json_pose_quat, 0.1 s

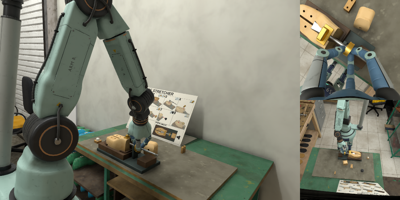R 360 26 95, 35 32 -88, 13 -95 -29, 11, tips 0 -21 147, 8 7 147, -6 7 147. Base. Camera -269 -555 465, 75 64 -20, 66 -75 5
{"arm": {"position": [0.360, 0.026, 0.095], "rotation": [0.157, -0.969, -0.038, -0.189], "gripper": 0.011, "thumb": [0.000, -0.021, 0.147], "index": [0.008, 0.007, 0.147], "middle": [-0.006, 0.007, 0.147]}, "base": [0.000, 0.000, 0.000]}

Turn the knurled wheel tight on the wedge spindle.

{"arm": {"position": [0.362, 0.029, 0.097], "rotation": [0.165, -0.977, -0.027, -0.132], "gripper": 0.009, "thumb": [0.000, 0.000, 0.136], "index": [-0.016, -0.010, 0.128], "middle": [0.017, -0.010, 0.127]}}
